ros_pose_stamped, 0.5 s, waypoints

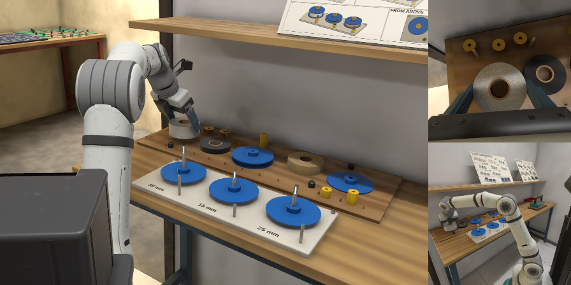R 671 -141 56, 35 -36 -87, -72 -69 0, 89. Base. Camera -397 -123 438, 92 -9 -38, -9 -100 3
pose: {position: {x: 0.6714, y: -0.1413, z: 0.0563}, orientation: {x: 0.889, y: -0.379, z: 0.237, w: 0.100}}
gripper: {position: 0.0886}
base: {forward: 0.0000, left: 0.0000, turn_left: 0.000}

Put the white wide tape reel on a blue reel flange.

pose: {position: {x: 0.4958, y: -0.1369, z: 0.1275}, orientation: {x: 0.886, y: -0.385, z: 0.235, w: 0.103}}
gripper: {position: 0.0777}
base: {forward: 0.0004, left: 0.0000, turn_left: 0.000}
